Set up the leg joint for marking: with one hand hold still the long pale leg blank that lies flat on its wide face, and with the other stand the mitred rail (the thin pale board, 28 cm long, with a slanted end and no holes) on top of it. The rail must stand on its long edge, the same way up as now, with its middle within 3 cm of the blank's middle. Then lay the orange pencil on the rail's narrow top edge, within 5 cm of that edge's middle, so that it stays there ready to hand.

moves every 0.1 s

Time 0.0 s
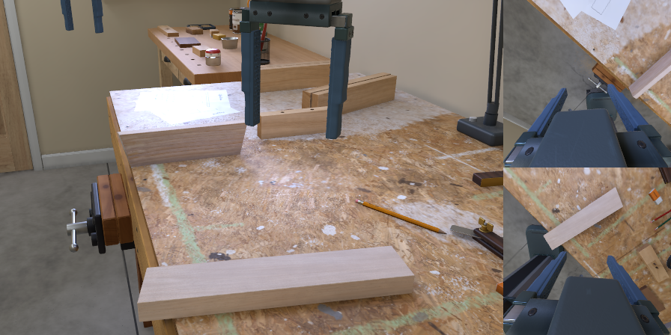C523 R508543377500600499589500454080e484481372 L403543557500600500589500455080e390481534

R499499499 L499498499
R499500499 L499500499
R499505499e500507500 L499505499e500507500
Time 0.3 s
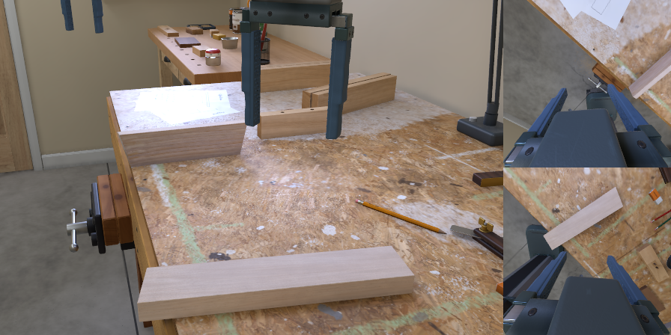C523 R508544377499600499589500454080e484481372 L403544557500600500589500455080e390481534

R499512499e500513500 L499512499e500513500
R499518500e500519500 L499518499e500519500
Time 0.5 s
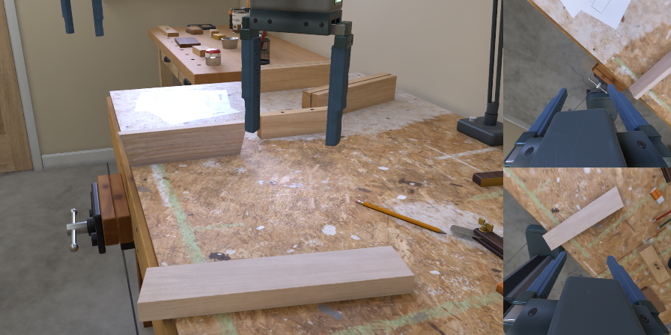C523 R508545377499600499589500454080e484483372 L403545557500600500589500455080e390483534

R499524500e500521500 L499523499e500521500
R499528499e500522500 L499528500e500522500
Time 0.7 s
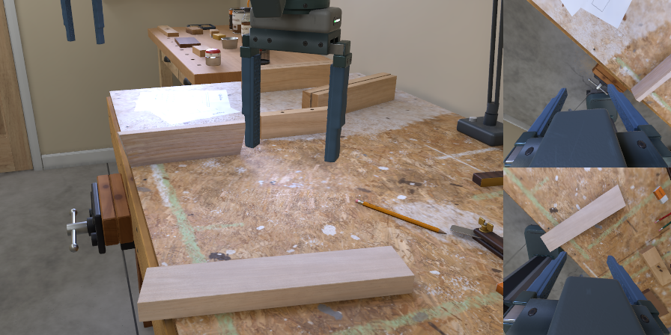C523 R508551377499600499589500454080e484488372 L403551557500600500589500455080e390488534

R499528499e500523500 L499528500e500523500
R499527499e500522500 L499527499e500522500
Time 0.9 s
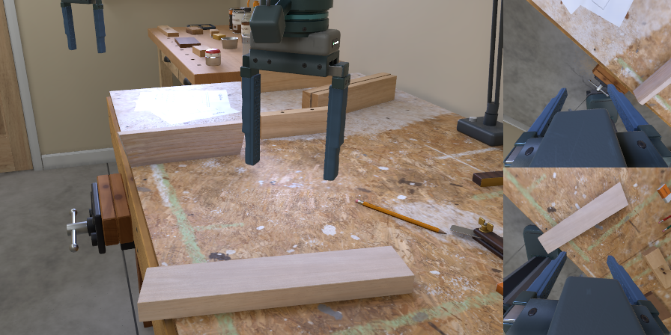C523 R508556377499600499589500454080e484493372 L403556557500600500589500455080e390493534

R499528499e499522500 L499528499e499522499
R499527499e499522500 L499527499e500522500
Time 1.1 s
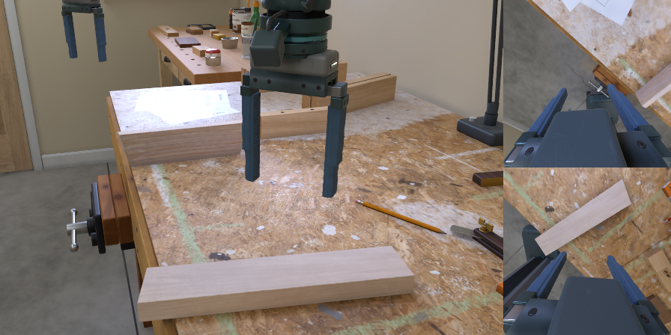C523 R508561377499600499589500454080e484498372 L403561557500600500589500455080e390498534

R499527499e499522500 L499527499e500522500
R499528499e499522500 L499527499e499522500
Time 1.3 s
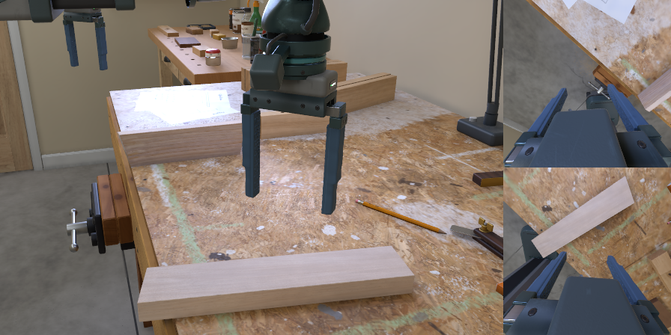C523 R508566377499600499589500454080e484503372 L403566557500600500589500455080e390503534

R499527499e499522500 L499527499e500522500
R499528500e499522500 L499528499e500522500
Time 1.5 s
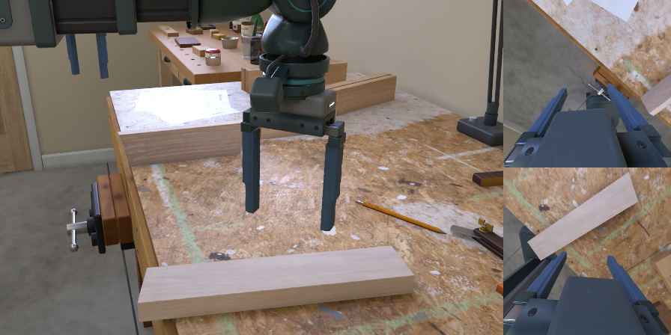C523 R508571377499600499589500454080e484508372 L403571557500600500589500455080e390508534

R499527500e499522500 L499527499e500522500
R499525499e499522500 L499525499e500522500
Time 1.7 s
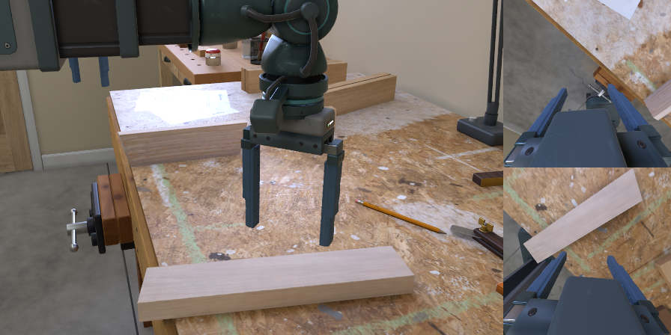C523 R508576377499600499589500454080e484513372 L403576557500600500589500455080e390513534

R499521499e499522500 L499520499e500522500
R498513499e499515500 L499513500e500515500
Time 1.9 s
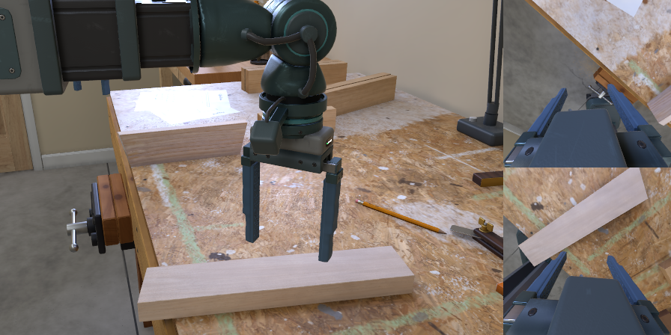C523 R508581377499600499589500454080e484518372 L403581557500600500589500455080e390518534

hold
R499498499
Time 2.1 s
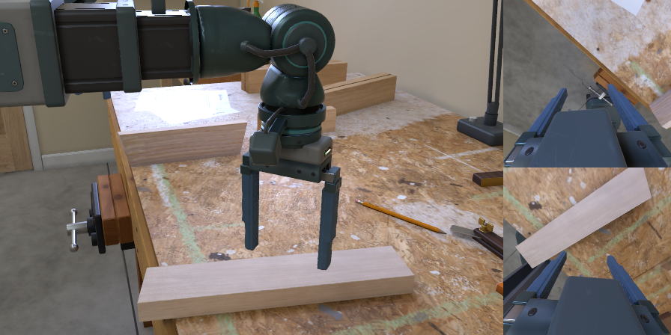C523 R508582377499600499589500454080e484519372 L403582557500600500589500455080e390519534

hold
hold
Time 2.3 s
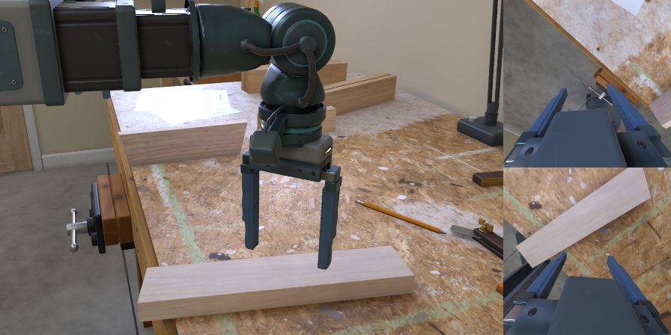C523 R508582377499600499589500454080e484519372 L403582557500600500589500455080e390519534

R496499508501501499476 L496499498503499499500
R493499518502503499500 L492498496506498497500
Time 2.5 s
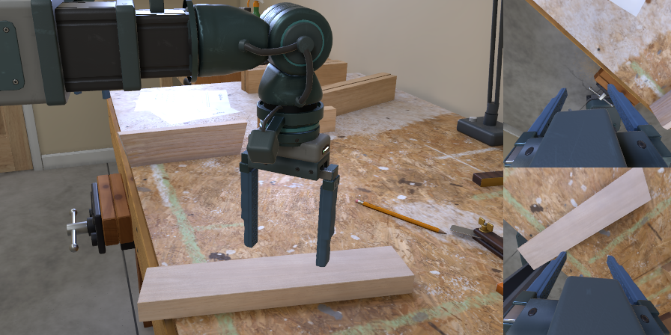C523 R507582380500600500588500453080e483519373 L402582556501600503590500456080e389519533

R488498531504505498500 L487497493510497495500
R484498542505507497500 L483495491513496494500
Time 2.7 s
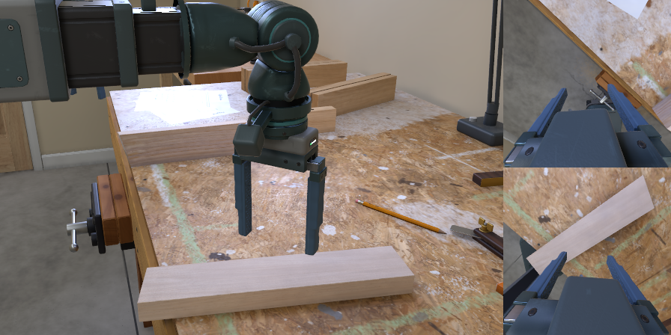C523 R505582387502600503586500450071e481519377 L399582555505599511591500458080e385519528

R481498550506509496500 L480492490515495493500
R481497553507509496500 L479490491517494493500
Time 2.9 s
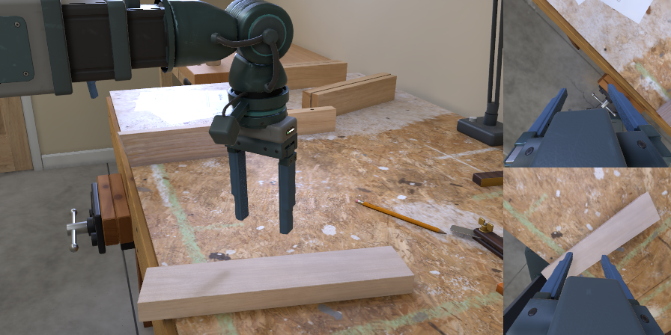C523 R501582398505600507583499444056e476519383 L395580553510597522592500461080e378519518

R481497554507509496500 L479487490518494493500
R481497555506509496500 L478484490518494494500
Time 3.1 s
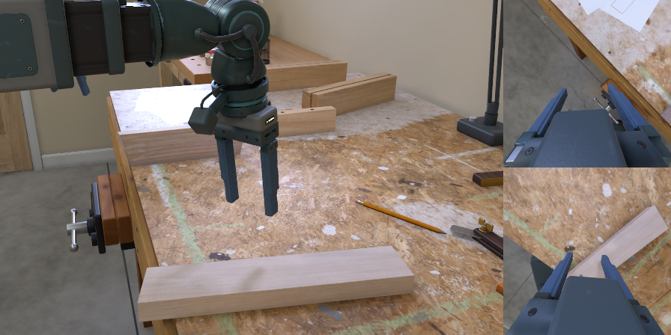C523 R498582407508599510580499440056e471519390 L392578552512594532594500465080e372519508

R481496554506509496500 L478482490518494494500
R481496553506509496500 L479480490518494494500
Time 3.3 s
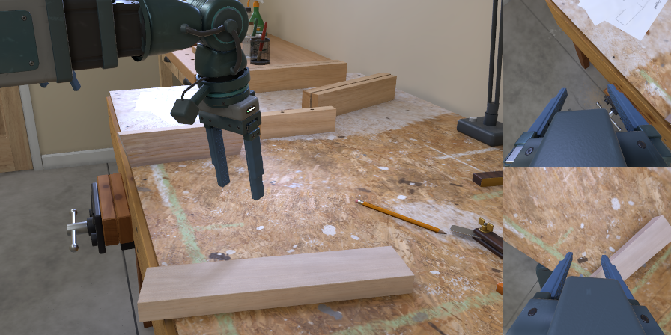C523 R493581422513598513574499433056e466519398 L386574549515587548595500470080e366519499

R481495553506509495500 L479477489518494495500
R482494553506509495500 L478475490518494495500
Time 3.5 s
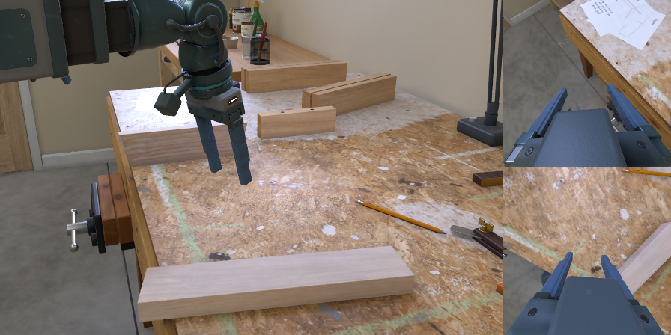C523 R489580433518597516570499428056e460519406 L381569547516579559597500474080e361519489

R482494553506509495500 L479474491517495496500
R482494554506509495500 L481475491515495497500
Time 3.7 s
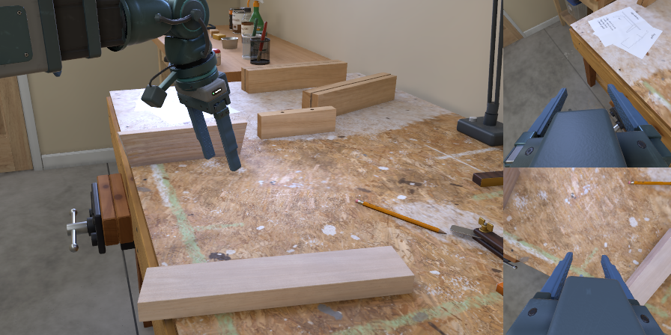C523 R487580442522596518566499425056e455519414 L378565546516573567597500477080e357519481

R482494554505509495500 L486481493511496498500
R482494552505509495500 L492488496507498498500
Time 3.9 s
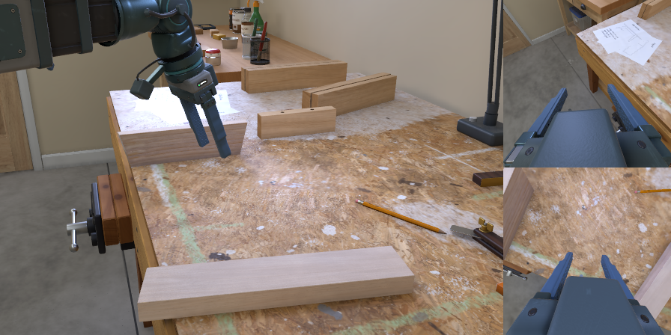C523 R483579454527594519560499420056e450519422 L375561544515566573598500480080e355519475

R482493553505509494500 L497493498
R482492552505508494500 L498497499
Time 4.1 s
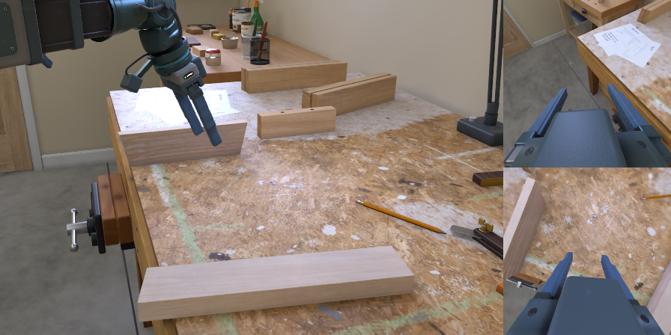C523 R478577468534592521553499415056e445519432 L374560544515564575598500481080e354519473

R482492552504508494500
R482492552504509494500
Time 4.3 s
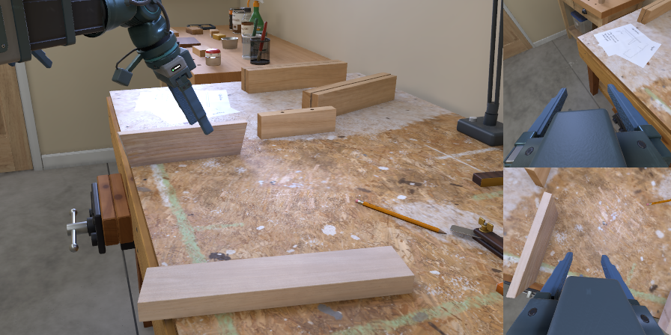C523 R475576479539590521548499412056e440519442 L374560544515564575598500481080e354519473

R482492552504509494500
R482491551504509494500
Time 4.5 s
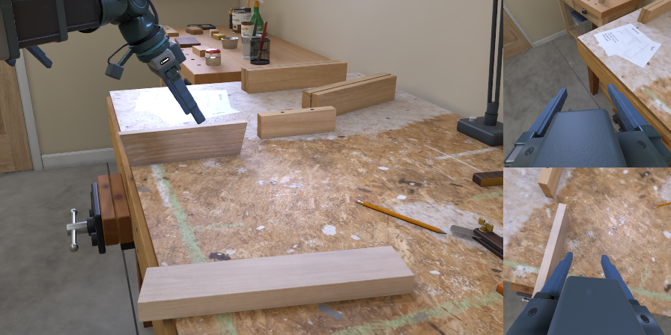C523 R472574488543588520543500410056e435519453 L374560544515564575598500481080e354519473

R482491550503509494500
R483491548503508494500
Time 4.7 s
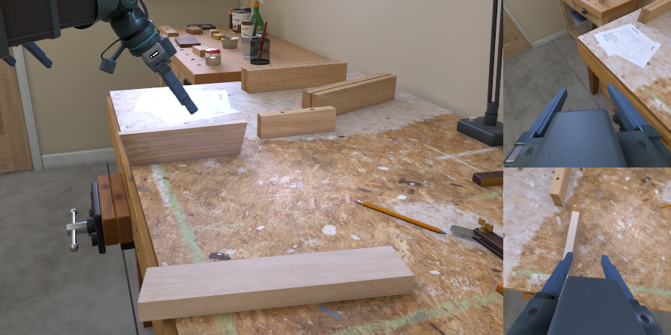C523 R467572502550585519535500407056e429519464 L374560544515564575598500481080e354519473

R487492538502506495500
R491494526502504497500
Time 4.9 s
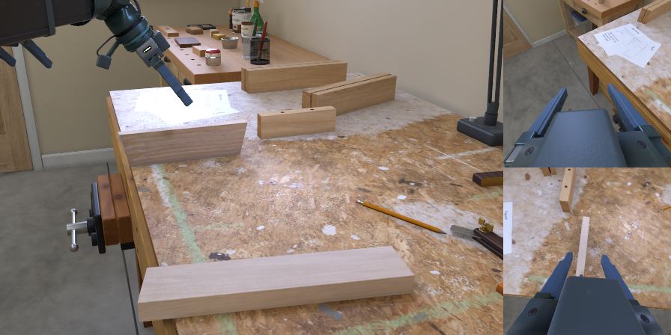C523 R465571509554582518532500405056e425519473 L374560544515564575598500481080e354519473

R495496512501503499500
R498498504
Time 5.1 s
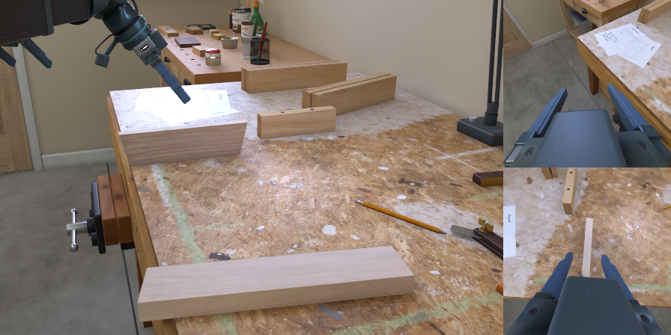C523 R464571512555582517530500404056e423519477 L374560544515564575598500481080e354519473

R500498500500500500500
R500498499
hold
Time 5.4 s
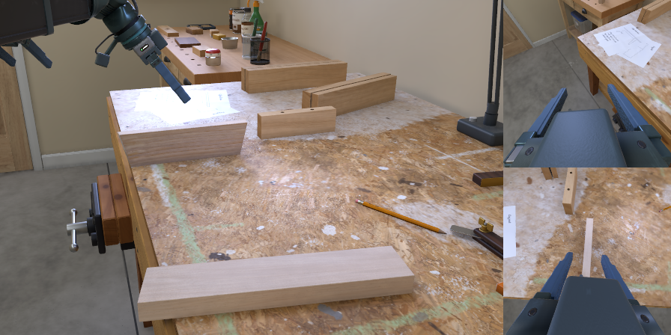C523 R464571512555582517530500405056e423519477 L374560544515564575598500481080e353519473

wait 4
L500498498
hold
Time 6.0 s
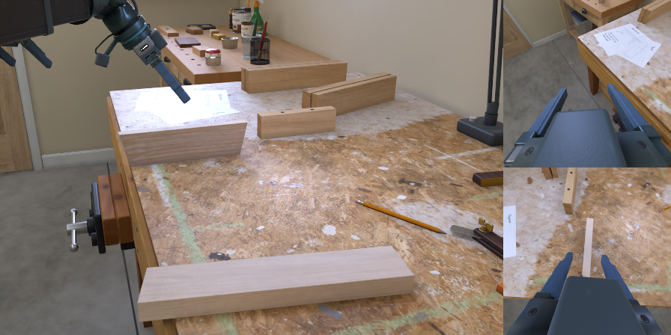C523 R464571512555582517530500405056e423519477 L374560544515564575598500481080e354519473

hold
hold
R500500499 L500499499
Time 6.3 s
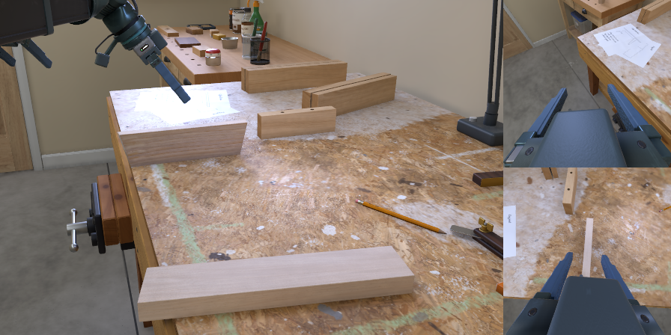C523 R464571512555582517530500405056e423519477 L374560544515564575598500481080e354519473

R500504499e500506500 L500504499e501506500
R500511499e500513500 L500511499e501513500
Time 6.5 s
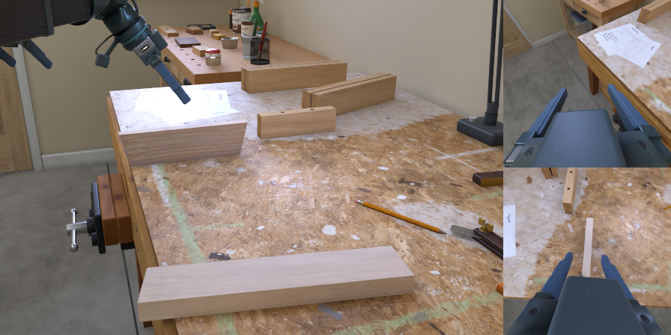C523 R464572512555582517530500405056e424520477 L374561544515564575598500481080e354520473

R499519499e501519500 L500519499e501519501
R499525499e502522500 L499525499e501522502
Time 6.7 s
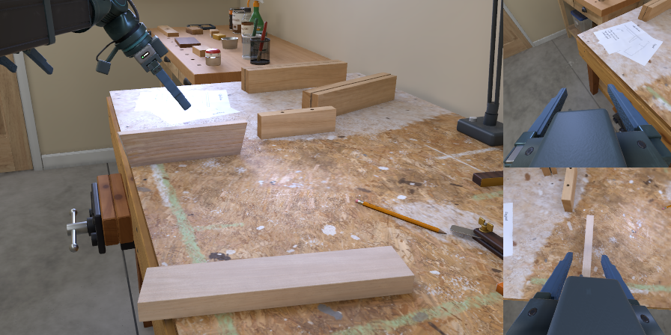C523 R464576512554582517530500405056e424524477 L374565544515564575598500481080e354524473

R500528499e503523501 L499528499e501523503
R500527499e503522501 L499526499e501522502
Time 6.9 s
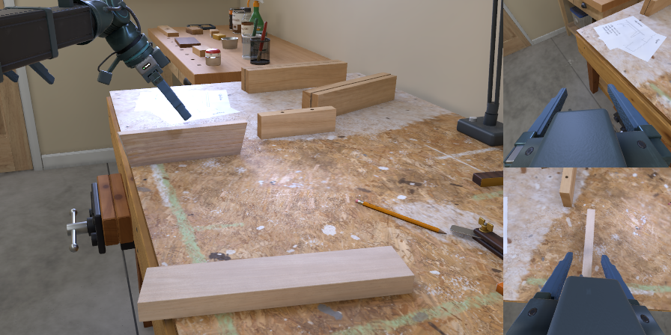C523 R464581512553583517530500405056e424529477 L374571544515565574598500481080e354529474

R500525499e501522500 L500524499e501522501
R499524499e500522499 L500523499e501522500
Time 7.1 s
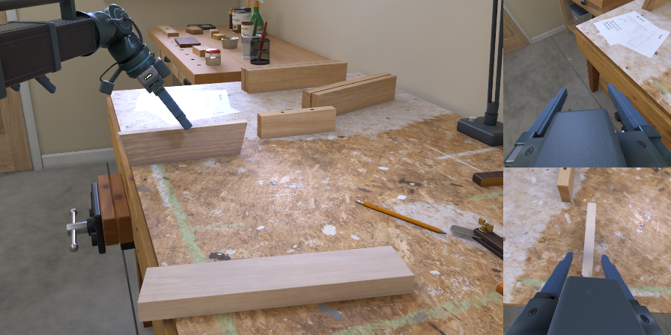C523 R464587512553583517530500405056e424534477 L374576544515566574598500481080e354534474

R499524499e500522500 L500524499e501522500
R500524499e500522500 L500524499e501522500
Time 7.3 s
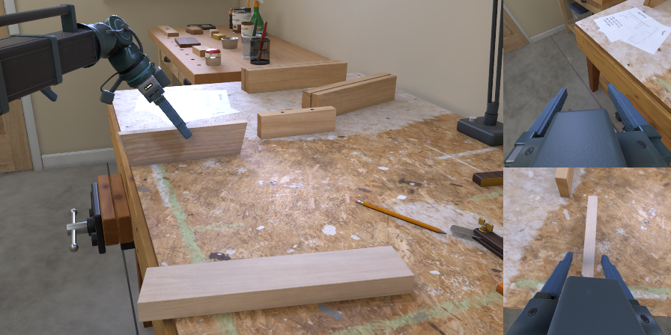C523 R464591512553583517530500405056e424539477 L374581544515566574598500481080e354539474

R500523499e500522499 L500522499e500522499
R500518499e497522498 L499517499e500522497
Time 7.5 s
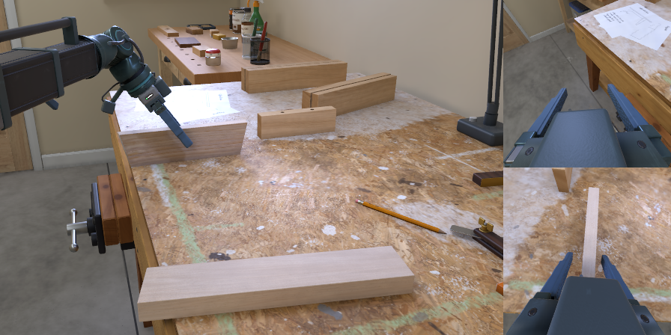C523 R464596512554583517530500405056e424544477 L374585544515565574598500481080e354544474

R499510499e497514498 L499510499502500500500e500514497
hold
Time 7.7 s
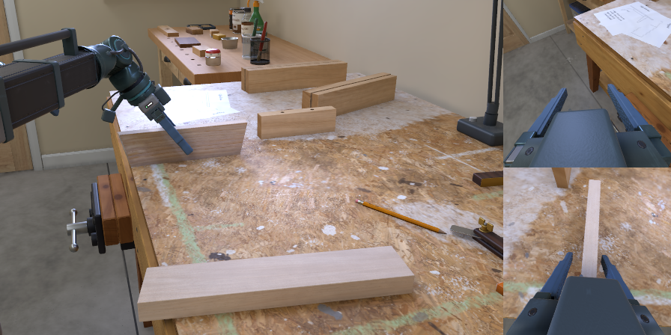C523 R464600512555582517530500405056e423548477 L374588544515564575598500481080e354548473

hold
hold
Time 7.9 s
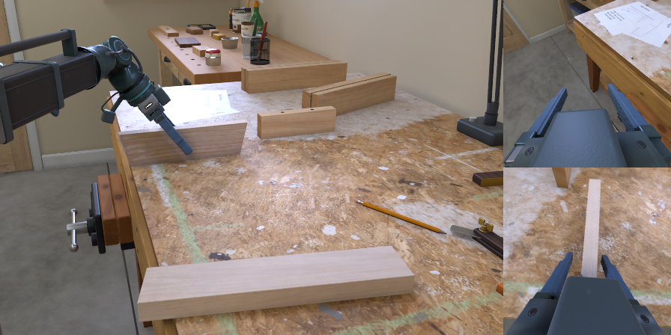C523 R464599512555582517530500405056e423548477 L374588544515564575598500481080e354548473

L500498499
hold
R500499498500500500484
R501498497
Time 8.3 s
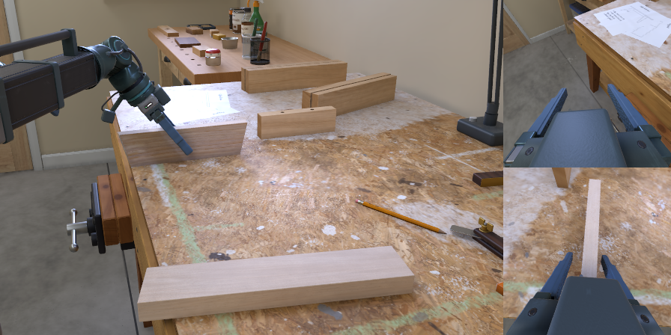C523 R464599512555582517530500405056e423548477 L374588544515564575598500481080e354548473

R501498497500500500460
R500498498500500500460
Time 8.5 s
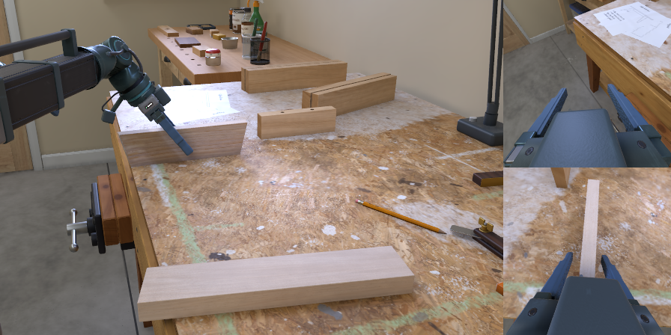C523 R464599511555582517530500405049e423548476 L374588544515564575598500481080e354548473

R500499499500500500460
R500499499500500500465
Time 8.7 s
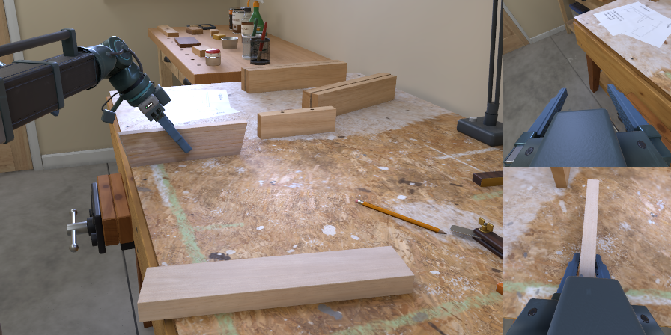C523 R464599511555582517530500405021e424548476 L374588544515564575598500481080e354548473

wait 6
R500498498
hold
hold
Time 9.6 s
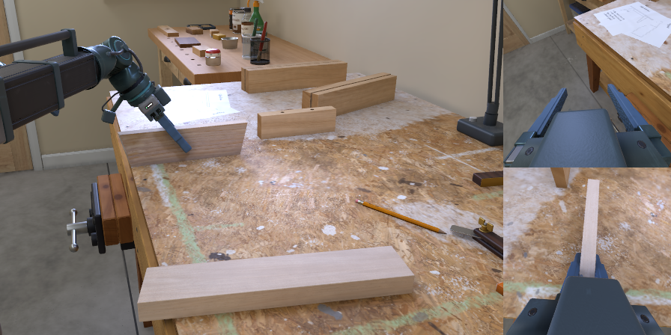C523 R464599511555582517530500405021e424548476 L374588544515564575598500481080e354548473

R500496498 L500496499
R500490498e500491499 L500490499e500491500
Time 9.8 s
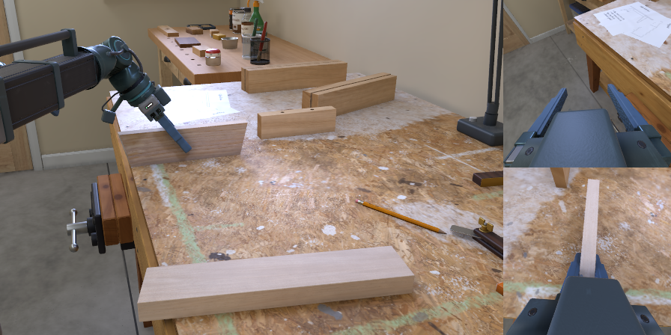C523 R464599511555582517530500405021e424547476 L374588544515564575598500481080e354547473

R500482499e500484499 L500482499e500484500
R499479499e500481500 L499479498e500481500
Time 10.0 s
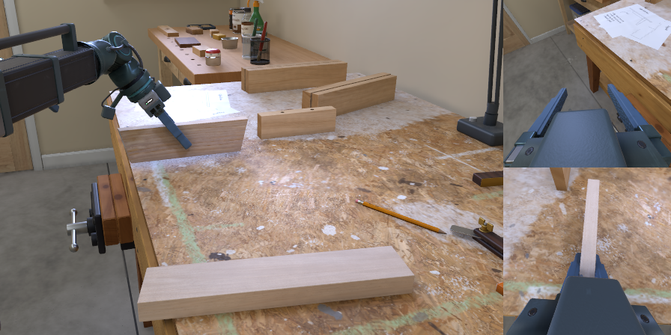C523 R464597511555582517530500405021e424544476 L374586544515564575598500481080e354544473

R499481499e499484499 L499483498e500484500
L500491499
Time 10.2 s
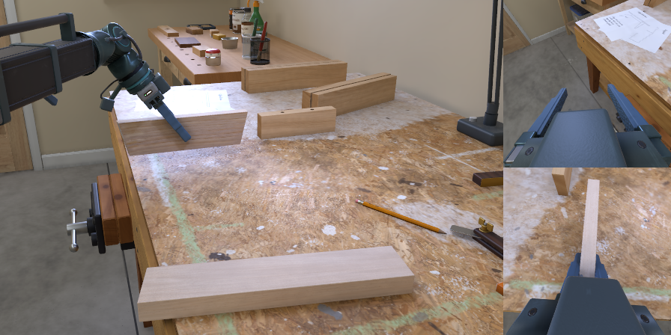C523 R464593511555582517530500405021e424541476 L374582543515564575598500481080e354541473

hold
hold
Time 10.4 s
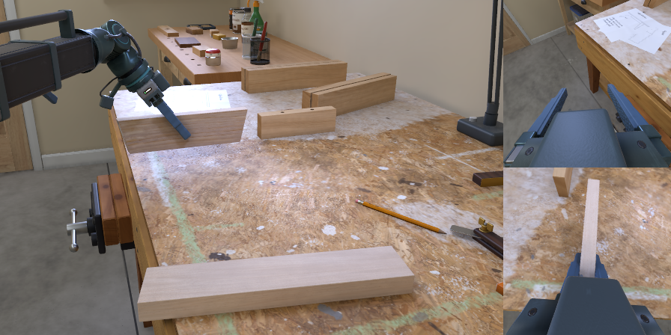C523 R464592511555582517530500405021e423540476 L374581544515564575598500481080e354540473

hold
hold
R506496494501497499500 L506499494500501500500
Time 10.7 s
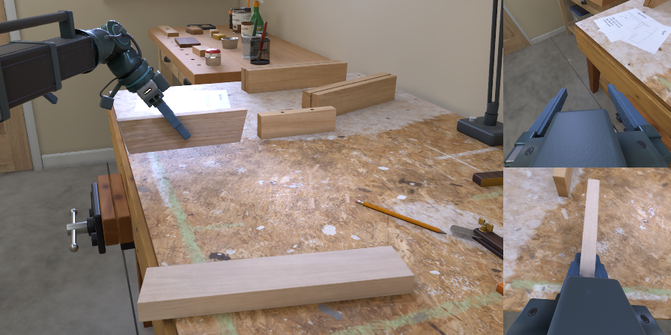C523 R464592511555582517530500405021e423540476 L374581544515564575598500481080e354540473

R514495488501494498500 L515499487500503500500
R526494479501491497500 L527499477500506500500
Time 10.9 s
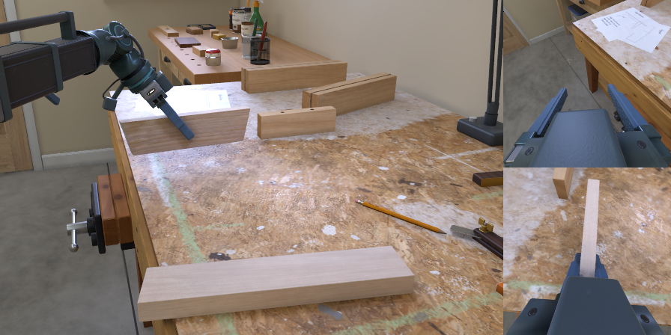C523 R466591509555581519533500405021e426540472 L376581542516564575598500480080e355540471

R535492473502487496500 L536500469499509500500
R541491469503485495500 L542500464499510500500
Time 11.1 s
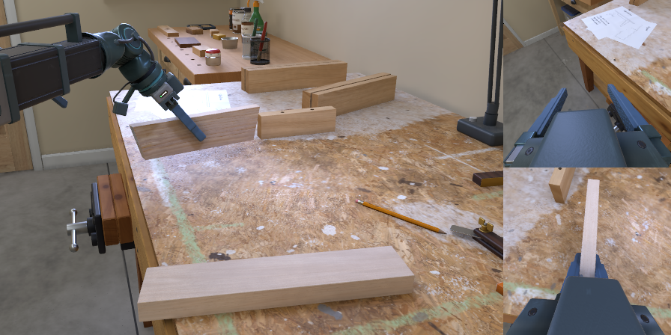C523 R472591505555580524540500408021e431540464 L382581537519565574597500475080e359540467

R543490467503484495500 L545500462499510500500
R544490466503484495500 L545501462499511500500
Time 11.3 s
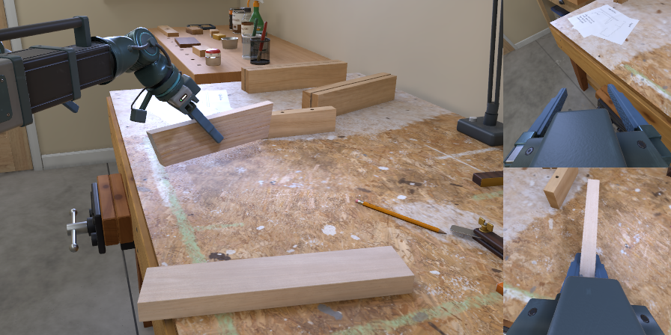C523 R481589498554577532551500414021e439540453 L392581529524565572595500468080e363540461

R543489465503484495500 L545501463499511501500
R538489464504484495500 L546501462499511500500
